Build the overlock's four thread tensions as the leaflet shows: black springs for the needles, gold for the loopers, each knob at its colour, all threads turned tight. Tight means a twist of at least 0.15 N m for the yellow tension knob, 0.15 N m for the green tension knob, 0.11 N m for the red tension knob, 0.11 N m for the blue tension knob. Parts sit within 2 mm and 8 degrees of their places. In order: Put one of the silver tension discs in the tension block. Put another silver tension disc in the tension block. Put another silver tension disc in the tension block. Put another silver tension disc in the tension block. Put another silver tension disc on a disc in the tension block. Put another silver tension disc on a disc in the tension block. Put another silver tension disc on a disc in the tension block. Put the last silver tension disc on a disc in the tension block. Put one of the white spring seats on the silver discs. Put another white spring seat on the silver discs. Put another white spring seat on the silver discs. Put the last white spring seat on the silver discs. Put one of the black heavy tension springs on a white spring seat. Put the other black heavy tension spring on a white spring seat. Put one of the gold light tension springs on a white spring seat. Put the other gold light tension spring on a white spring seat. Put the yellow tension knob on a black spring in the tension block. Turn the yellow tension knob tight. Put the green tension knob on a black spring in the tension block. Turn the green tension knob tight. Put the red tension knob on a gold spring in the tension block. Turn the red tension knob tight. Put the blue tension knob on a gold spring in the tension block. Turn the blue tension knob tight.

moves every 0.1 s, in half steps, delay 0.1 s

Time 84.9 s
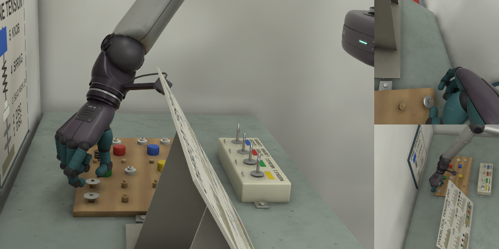C517 R463592467500600500452500412021t517521606i517572607m507544574r490540566l478539559e523467504

R504512502
R504524502
R504534502
R502532502
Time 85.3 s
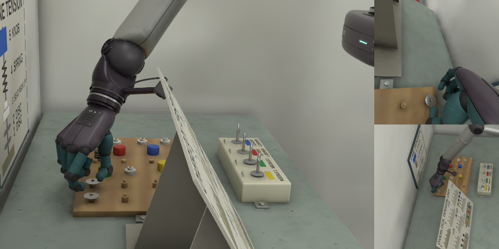C517 R463595468500600500452500412021t517521606i517572607m507544574r490540566l478539559e522470505

R502524500
R502516500
hold
hold
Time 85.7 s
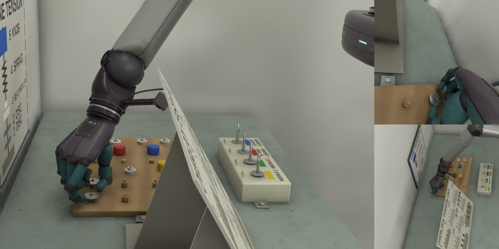C517 R463599467500600500452500412021t517521606i517572607m507544574r490540566l478539559e521474505

hold
Rt500505500i500495500
hold
R502498502i500495500
Rt500502500i500495501
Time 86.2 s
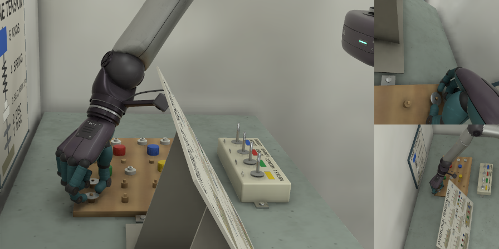C517 R463599467500600500452500412014t517526607i517567607m507544574r490540566l478539559e521474505

hold
Rt501502500i501495500
Rt501503500i501494500
Rt500499499i500499499
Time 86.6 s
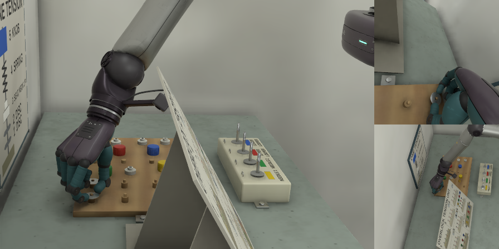C517 R463599467500600500452500412011t518527607i518563609m507544574r490540566l478539559e521474505

Rt499501499i500497498m500500499r500501499l501500500
Rt500503498i501497497m500500497r500500497l501500498
Ri501496498
R502490502t501504498i501495498m500500497r500500497l501500497
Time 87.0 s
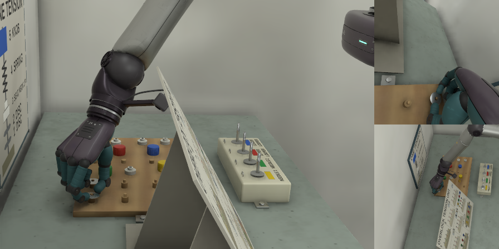C517 R463599467500600500452500412010t518528606i518563607m507544572r490540564l479539558e521474505

R502480502m500500497r500500497
R502464502t499503498m500500497r500500497l501500498
R506452503m500500497r500500497l500500498e512460503
R517442512
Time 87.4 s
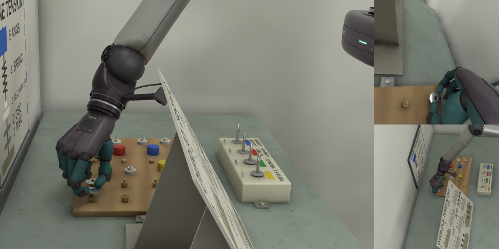C517 R463594467500600500453500412009t518529607i518563608m507544568r490540560l479539555e522469505

R536442527m500500497r500501497l500500498
R560448545
R581456559m500500497l500501498
R594466568
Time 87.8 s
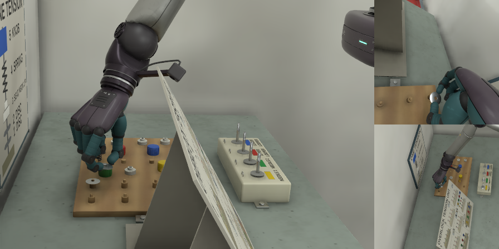C517 R472585474499600500452499412009t518529607i518563608m507544565r490540558l479540553e526457512

R600474571t499503498m500501498r500501499l500501499e526444572
R600482571e526454572
R600486571e526460569
R600488571r499501499l500501499e527468561
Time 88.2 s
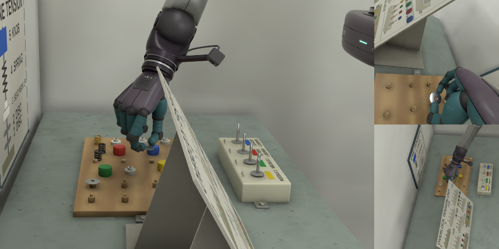C517 R490581487499600500452499412010t518529607i518563608m507545563r490541557l478541552e530447525

R602490571e527468555
R602492571e528472549
R602494571e526476544
R600498571e524482542
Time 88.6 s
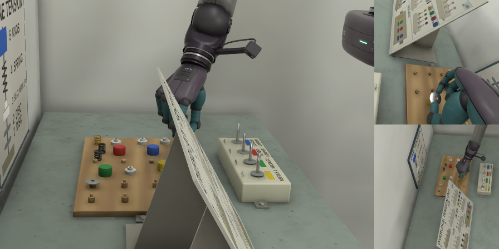C517 R507579500499600500452499412010t518529607i518563608m507545563r490542556l478542551e535442535

R600498571e522486544
R600502571
R598504569
R583508559
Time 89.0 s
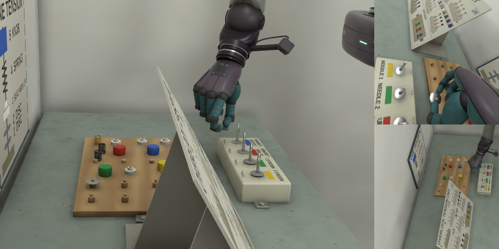C517 R525579513499600499452499412010t518529607i518563608m507545563r490542556l478542551e539440543

R564510544
R538510525
R519510512
hold
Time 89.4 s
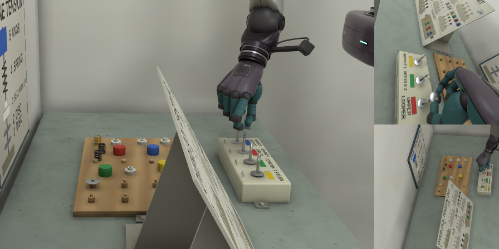C517 R533581518500600499452499412010t518529607i518563608m507545563r490542556l478542551e539442548

R502502500
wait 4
R500500498
hold
Rt499503497i501495499r500501500
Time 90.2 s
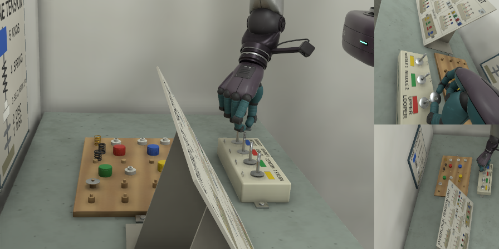C517 R533582518500600500452500412010t518529607i518563608m507545563r490542556l478542551e539443548

hold
hold
hold
R502500502
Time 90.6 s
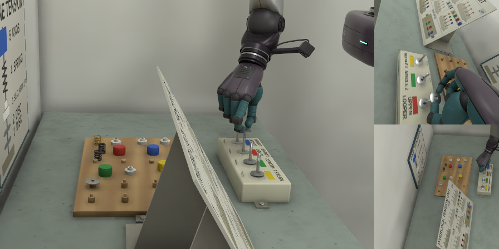C517 R533582518500600500452500412009t518529606i518564609m507545563r490543556l478542551e539443548

R502502502
R502504502
R502506500
R502506500
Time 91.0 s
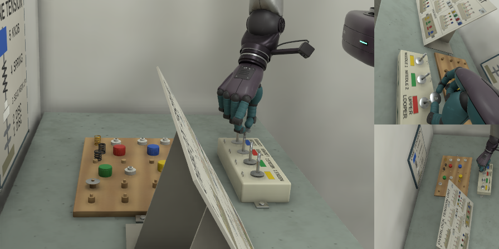C517 R533582518500600500453500412009t518529606i518564609m507545563r490543556l478542551e539443548

R502508500
R502510500
R502512500
R502496500
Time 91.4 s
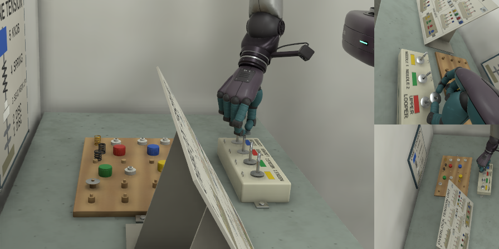C517 R533584518500600499452500412009t518529606i518564609m507545563r490543556l478542551e538445548

hold
hold
hold
hold
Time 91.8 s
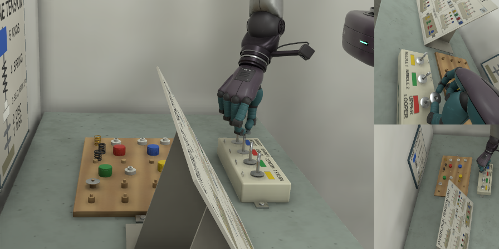C517 R533583518500600500452500412009t518529606i518564609m507545563r490543556l478542551e538444548

hold
R502494500
R502490500
hold
R502498500
hold
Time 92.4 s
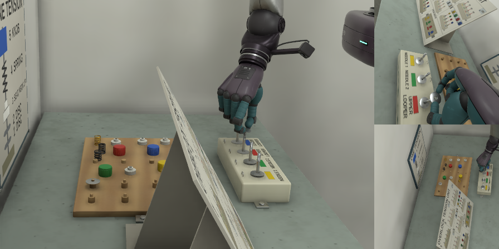C517 R533582518500600500452500412009t518529606i518564609m507545563r490543556l478542551e539443548

hold
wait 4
R502502502
R502504502
R502506502
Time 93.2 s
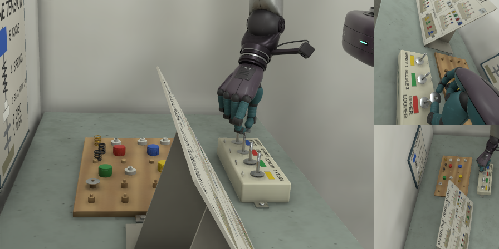C517 R533582519500600500452500412009t518529606i518564609m507545563r490543556l478542551e538444548

R502506500
R502508500
R500512500
R500512500
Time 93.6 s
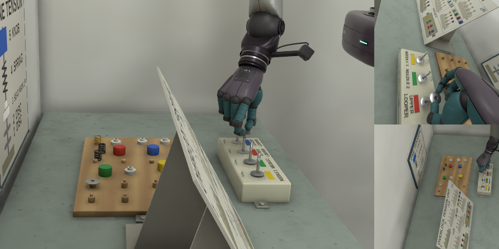C517 R533584519500600499452500412009t518529606i518564609m507545563r490543556l478542551e537445548

R502512500
R502512500
R500514500
R500510500
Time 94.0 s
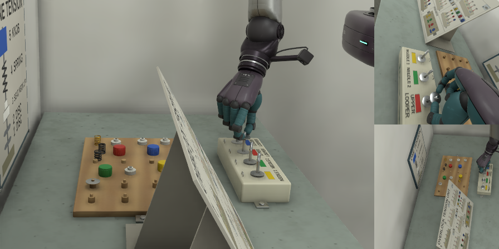C517 R533586519500600499452500412009t518529606i518564609m507545563r490543556l478542551e536447549

R502504498
hold
R504502500
hold
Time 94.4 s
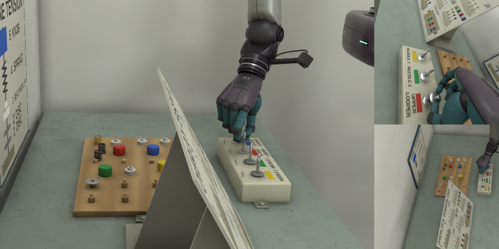C517 R533587519500600500452500412009t518529606i518564609m507545563r490543556l478542551e535448549

R502502502
hold
R500504500
R502500500
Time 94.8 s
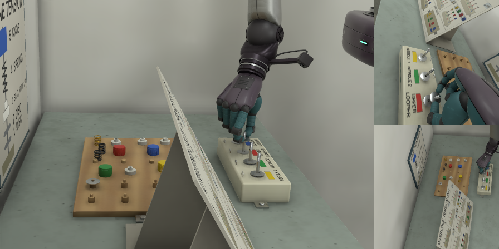C517 R533587519500600499453499412009t518530606i518564609m507545563r490543556l478542551e535449549

R500498500
Rt500502499i501493497
hold
hold
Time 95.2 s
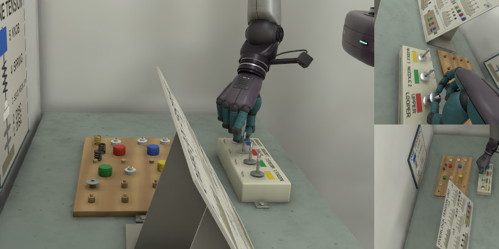C517 R533587519500600500452500412009t518529607i518563609m507545563r490543556l478542551e536448549

R502500500
hold
hold
hold
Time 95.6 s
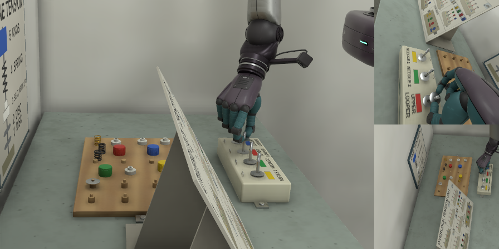C517 R533587519500600500452500412010t518529607i518563608m507545563r490543556l478542551e536448549

hold
R500502500
hold
R502502498
R504502500
hold
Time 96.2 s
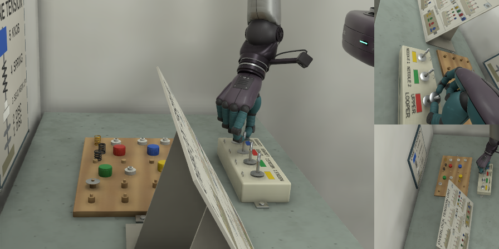C517 R533587518500600500452500412010t518529607i518563608m507545563r490543556l478542551e535448549

R504504502
R502504502
R502500500
R502500500
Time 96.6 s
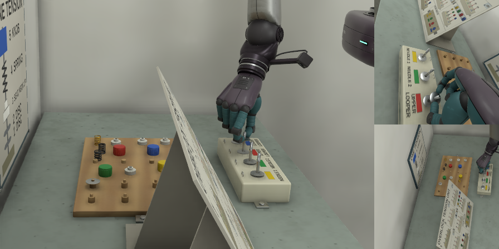C517 R533587519500600499452499412010t518529607i518563608m507545563r490543556l478542551e535449549

hold
hold
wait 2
R502502502
hold
